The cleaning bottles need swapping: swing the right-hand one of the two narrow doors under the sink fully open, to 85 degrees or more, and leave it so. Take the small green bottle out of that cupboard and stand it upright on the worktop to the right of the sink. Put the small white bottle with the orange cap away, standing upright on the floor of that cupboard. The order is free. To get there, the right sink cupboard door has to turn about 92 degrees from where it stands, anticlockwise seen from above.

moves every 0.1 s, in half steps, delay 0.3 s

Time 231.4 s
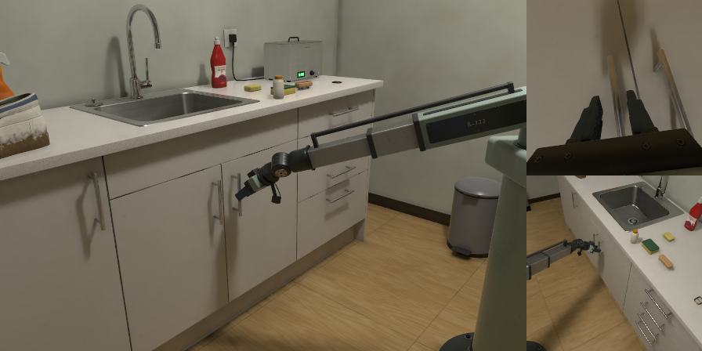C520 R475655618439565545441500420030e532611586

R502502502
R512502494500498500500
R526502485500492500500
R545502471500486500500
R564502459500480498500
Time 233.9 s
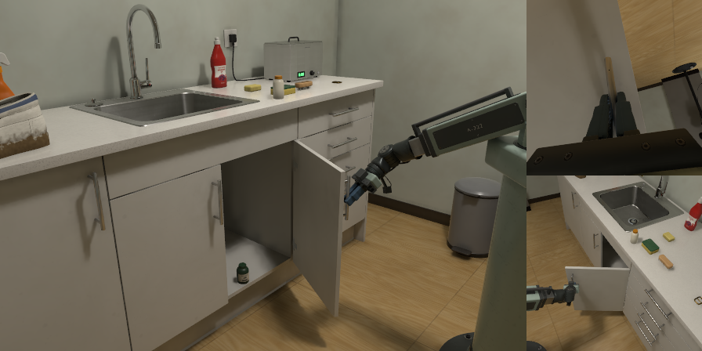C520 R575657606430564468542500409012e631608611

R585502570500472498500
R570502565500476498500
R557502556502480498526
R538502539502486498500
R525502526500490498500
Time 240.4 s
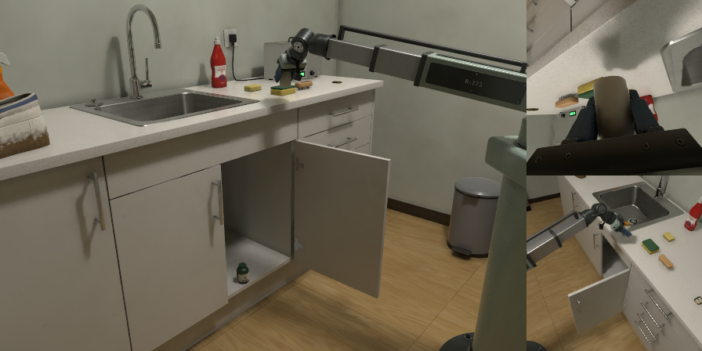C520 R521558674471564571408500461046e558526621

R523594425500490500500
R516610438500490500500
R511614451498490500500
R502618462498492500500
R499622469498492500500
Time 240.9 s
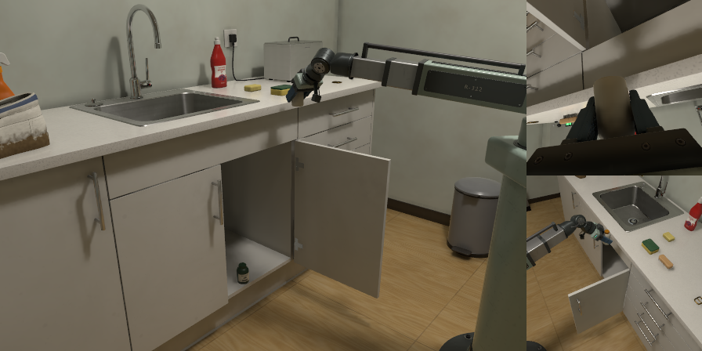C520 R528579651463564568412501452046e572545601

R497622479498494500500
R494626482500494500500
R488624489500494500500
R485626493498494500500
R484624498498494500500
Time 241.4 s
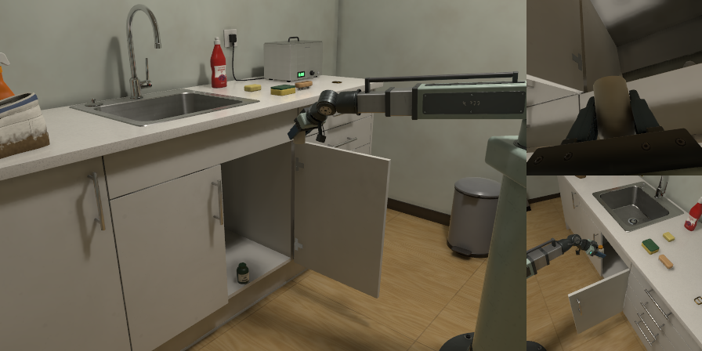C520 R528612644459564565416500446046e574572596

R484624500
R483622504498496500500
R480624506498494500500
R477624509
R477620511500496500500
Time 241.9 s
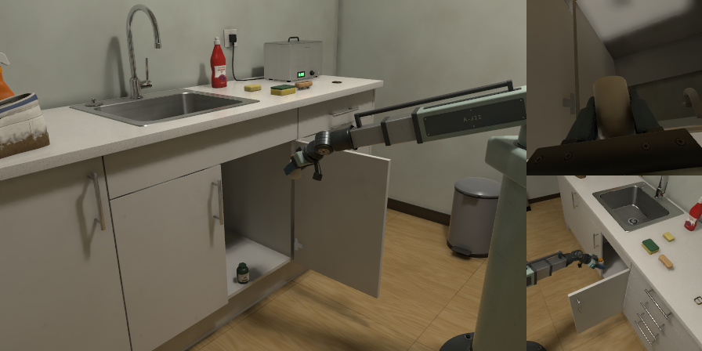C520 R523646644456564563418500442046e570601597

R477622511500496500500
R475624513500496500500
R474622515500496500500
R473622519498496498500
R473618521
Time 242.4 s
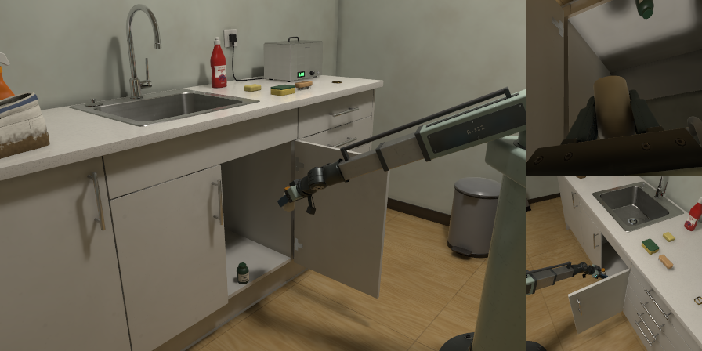C520 R517680647453564561421500439046e564632602

R471606520500498500500
R475586519500498500500
R480562514
R490530508
R497510503
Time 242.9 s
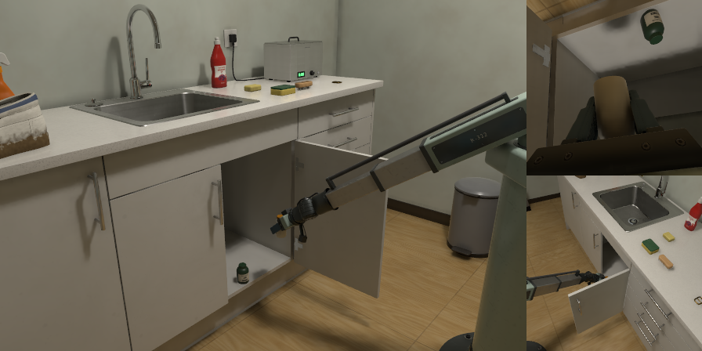C520 R509710652452564560423500437046e556659608

hold
hold
R491510512
R477524528
R463540547
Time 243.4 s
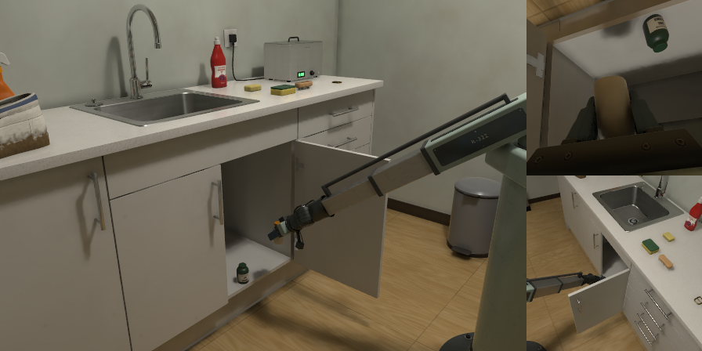C520 R508714653452564559423500437046e554662610

R454552559500502500500
R447564570
R447570572500502500500
R450578567500502500500
R454584561500504500500
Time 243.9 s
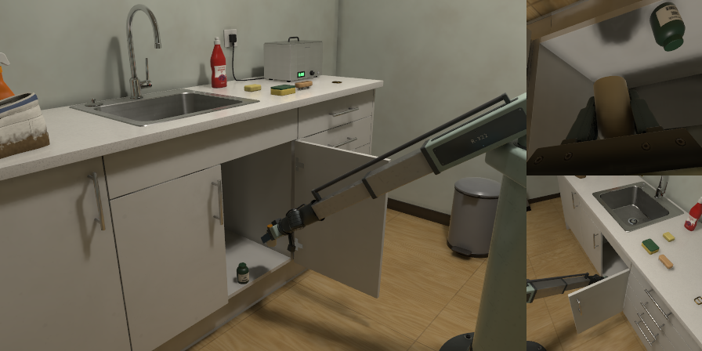C520 R498725666452564560422500437046e543674622

R462586551
R471582539
R482574525
R491558512
R497542505500502500500
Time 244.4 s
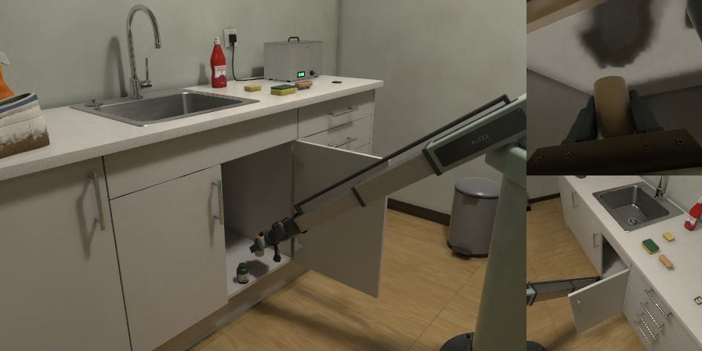C520 R487748682454564561421500439046e531696636

R498530502
R500514498
hold
hold
R500504500
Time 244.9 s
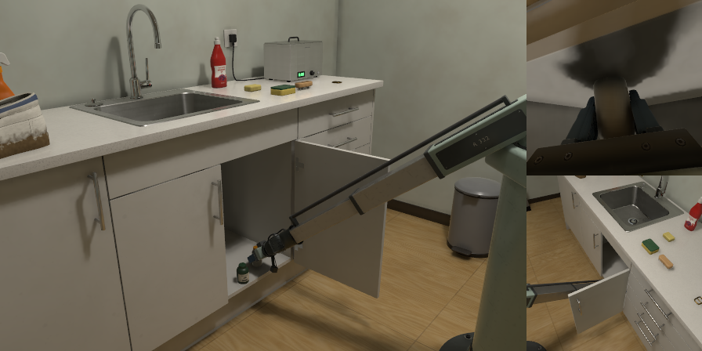C520 R485758684454564561420500440046e529706638

R500504500500500500517
hold
hold
hold
hold
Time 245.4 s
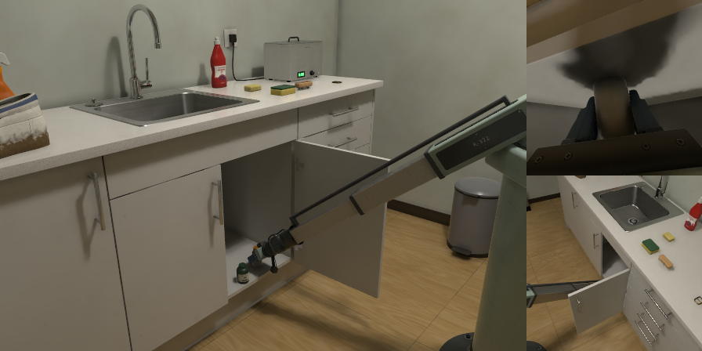C520 R485758683454564561420500440047e529706638

hold
hold
hold
R506484491
R515464479500498500506
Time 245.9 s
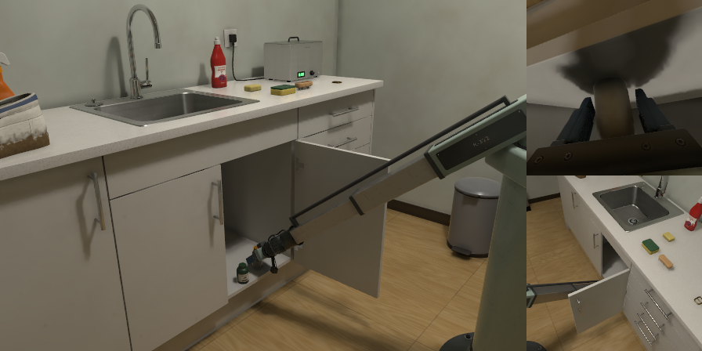C520 R485759683454564561420500440063e529706638

R529444461
R537436445500498500519
R535438424500494500500
R524450411500490500524
R496466399500486500500
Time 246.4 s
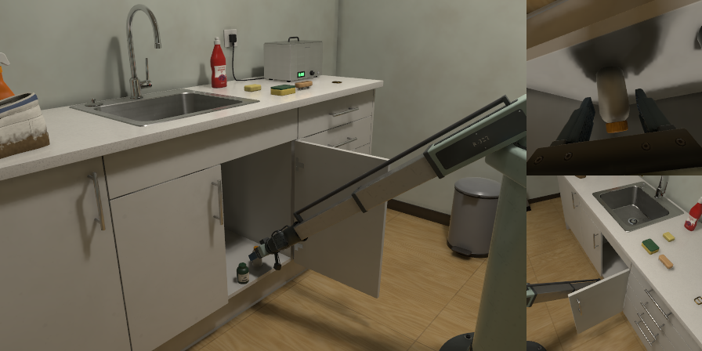C520 R491748675453564561421500439063e535696631

R468482396500484500500
R446502412500484500500
R438516429500486500500
R445522451
R460520469500494500500
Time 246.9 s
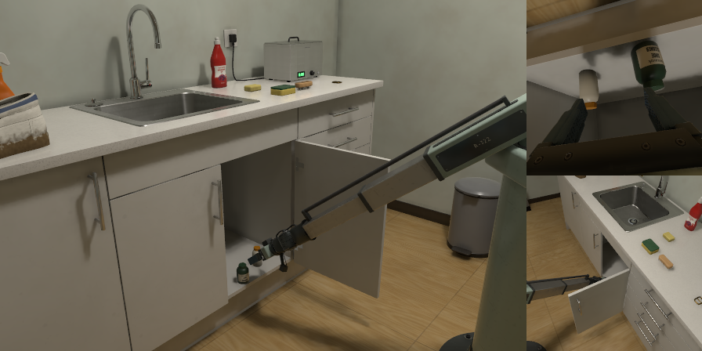C520 R487741650446564554429500429087e536688611

R478512487
hold
hold
hold
hold
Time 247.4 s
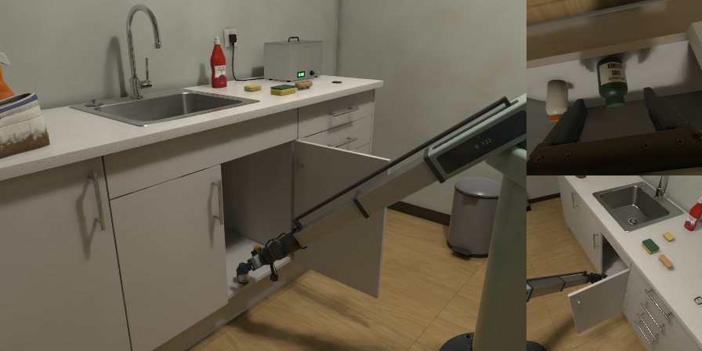C520 R478744643443564552433500426087e529692605

R490516510
R477536521500500500494
R466554533
R463556537500500500460
R468548532500500500460
R476536523498500500460
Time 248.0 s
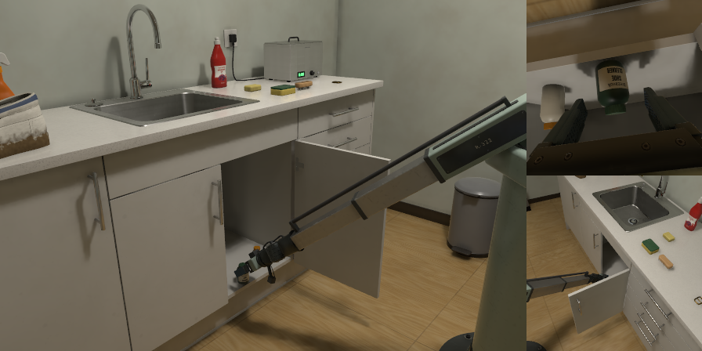C520 R474751647443564552433500426087e525699609

R487520511500500500463
hold
hold
hold
hold
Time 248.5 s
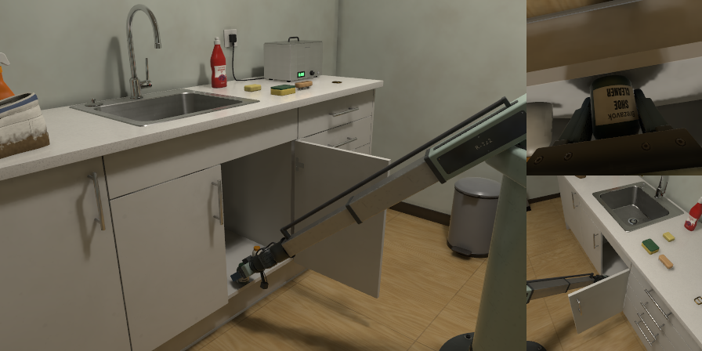C520 R469759652443564552433500426055e519707614

hold
R500480500
R502456498
R509428496
R516408493
R522396493
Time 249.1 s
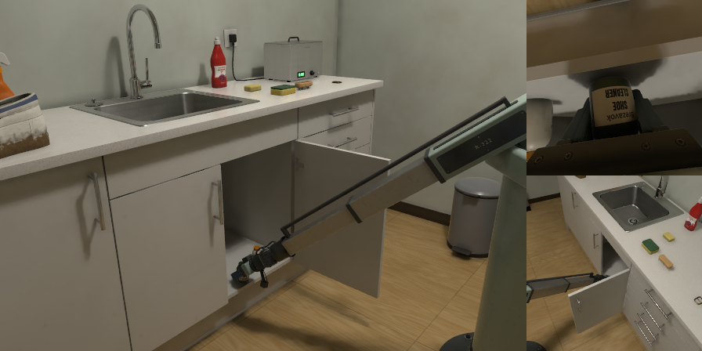C520 R469755652443564552433500426054e519702614

R525396491
R522416493
R515438495
R509470498
hold
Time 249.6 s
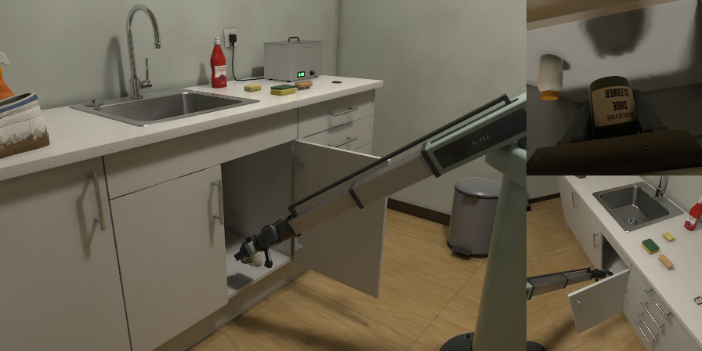C520 R474729650443564552433500426054e526679612

hold
hold
hold
R507476497
R516450493
R527420488
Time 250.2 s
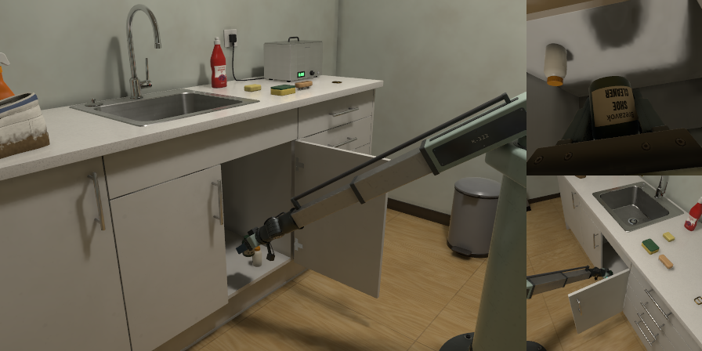C520 R475726650443564552433500426054e527675611

R534404487
R538388484
R540380484
R540380484
R540378484
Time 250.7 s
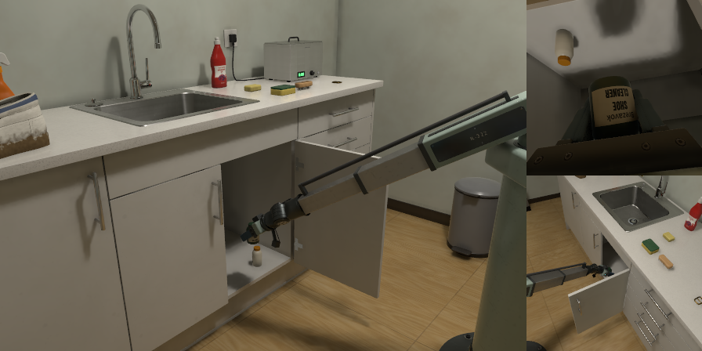C520 R483704647444564552433500426054e535654608

R540378484500498500500
R540382484
R540380484
R538380486
R538380488500498502500
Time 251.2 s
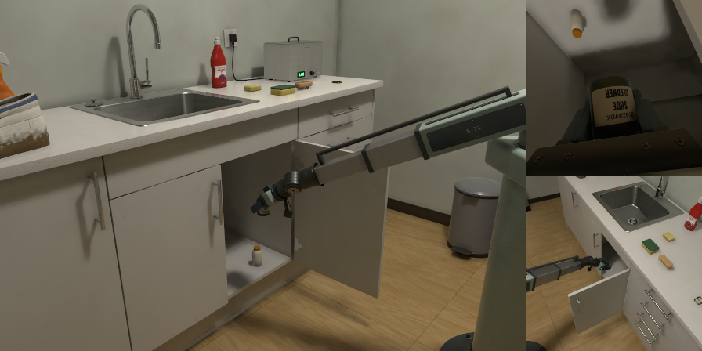C520 R494671642443565551433500425054e547624603

R539378488
R537380490500498500500
R539374492
R536378496502498500500
R535376498
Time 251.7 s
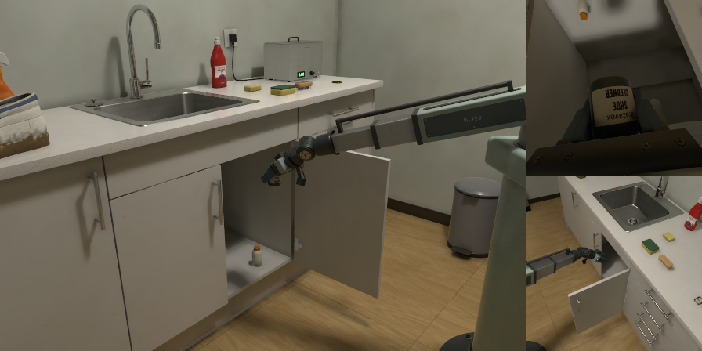C520 R504638638442565550434500424054e559595599

R534376502500496500500
R532378503
R529374508500496500500
R525376518
R518382529502498502500
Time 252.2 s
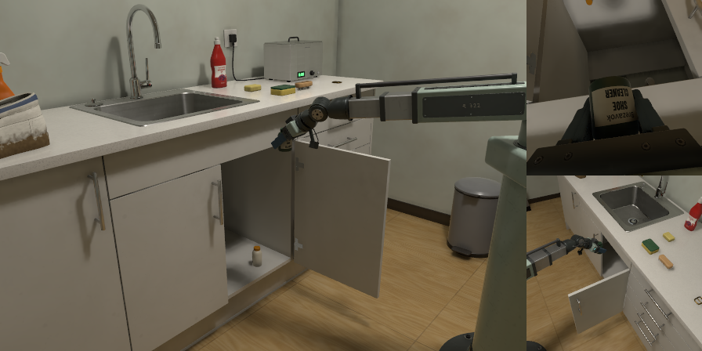C520 R514605638441565548436500423054e570566599

R514380538502496502500
R504390556500496500500
R494398572500494500500
R480414590500494500500
R473432601502494500500
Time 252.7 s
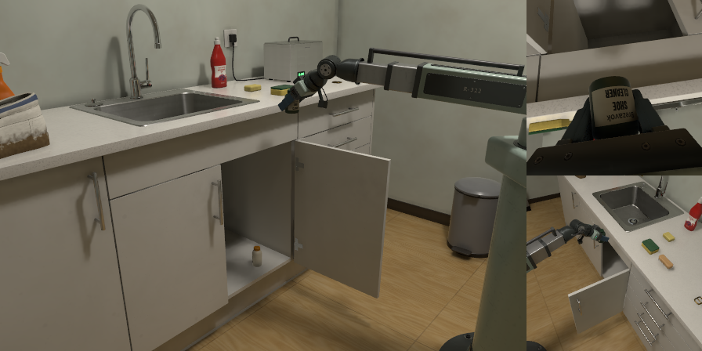C520 R519572646439565546439500421054e575538607

R465460611502494500500
R462492615500494500500
R460528608500496500500
R463554590500496500500
R473564557
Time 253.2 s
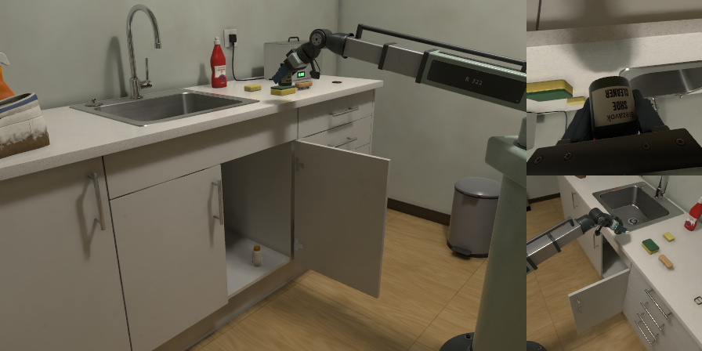C520 R511558674437565543444500417054e567525634

R485560529
R492548510
R497536503500498500500
R500518500
R500506498500500500500
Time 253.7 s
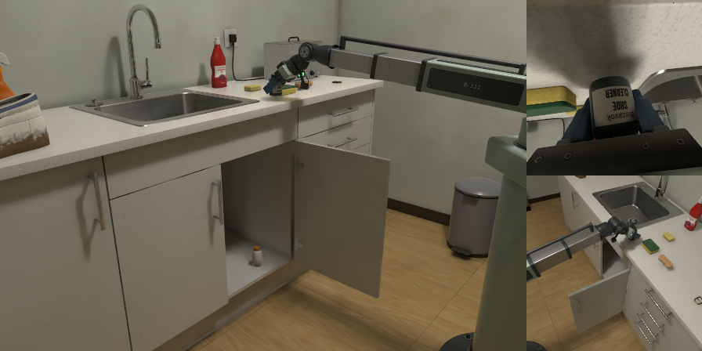C520 R505572688436565541446500416054e561538648

hold
hold
R500500500500500500500
hold
hold
hold
R500500500500500500521
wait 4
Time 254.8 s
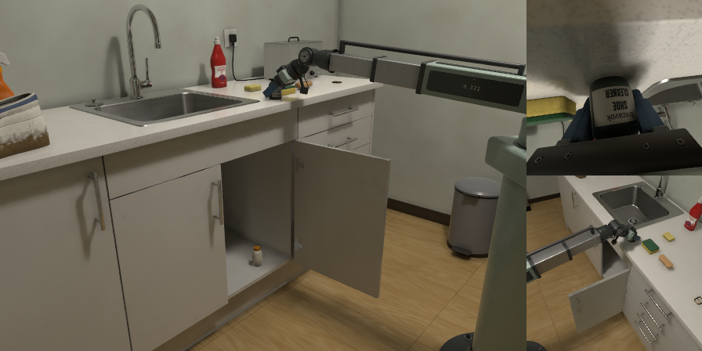C520 R505574688435564541446499416054e561539648

hold
hold
hold
R510488492
R522472484500500498500
R539452474
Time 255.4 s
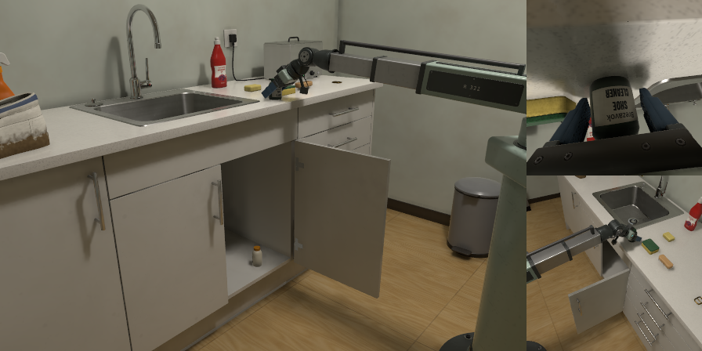C520 R505574688435564541446499416075e561539648

R550436468
R562426461
R564426459
R560432460
R550446468
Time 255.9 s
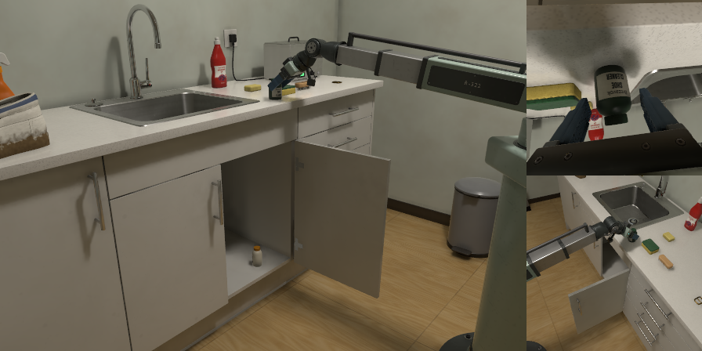C520 R514562682436565541446500416075e572528641

R533466481
R521478488
hold
hold
R500500500
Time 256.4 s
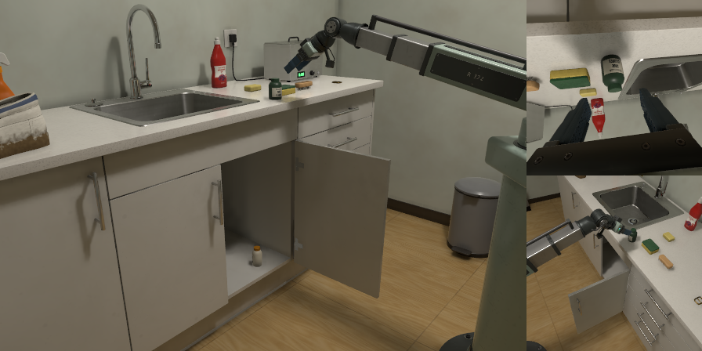C520 R527548673436565541446500416075e583517634

hold
hold
hold
hold
hold
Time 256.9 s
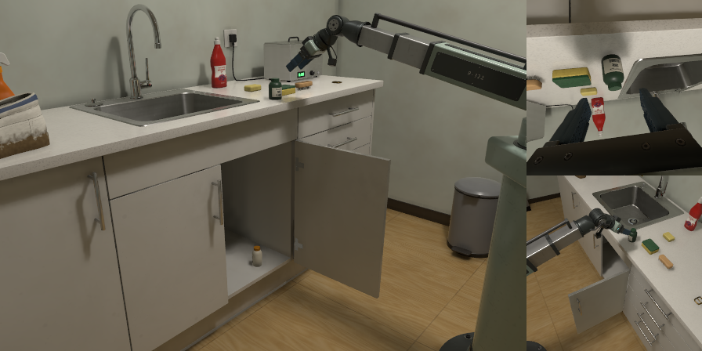C520 R528547673436565541446500416075e583517633

hold
hold
hold
hold
hold
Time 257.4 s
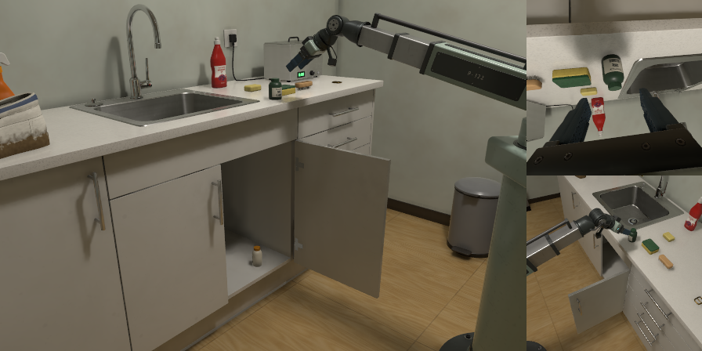C520 R528547673436565541446500416075e583517633

hold
hold
hold
hold
hold
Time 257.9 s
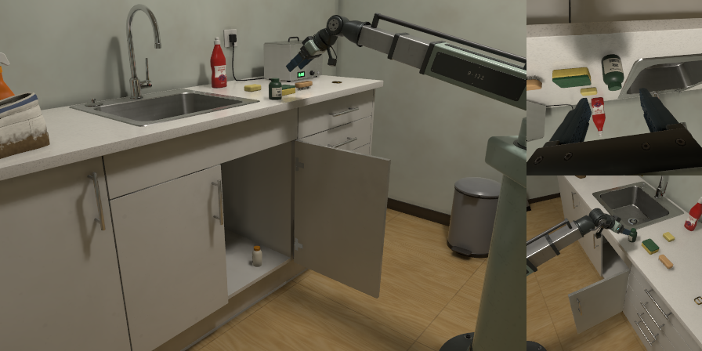C520 R528547673436565541446500416075e583517633

done
